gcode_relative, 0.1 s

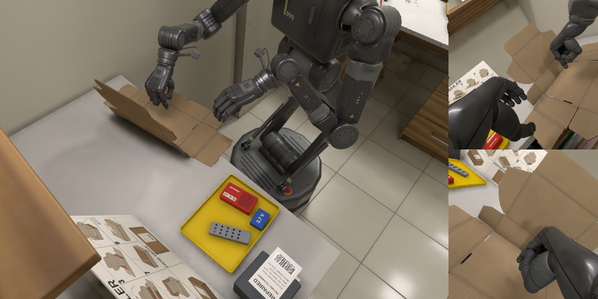R 541 -98 907, 7 18 -98, 88 46 15, 0, tips 21 45 80, 17 48 124, 6 43 74, -10 40 67, -22 39 60. L 416 83 966, 37 -13 -92, -91 15 -38, 47, tips 15 -16 125, 21 -78 126, 4 -78 126, -13 -78 122, -27 -81 109. Base. Camera 786 615 1664, -33 -48 -81, -83 56 1

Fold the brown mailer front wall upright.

T1 G91 G1 X16.5 Y-10.4 Z0.4 A0.5 B1.1 C1.1 S0.0
T2 G91 G1 X1.3 Y-23.7 Z-4.9 A-0.6 B-1.1 C-0.8 S46.7
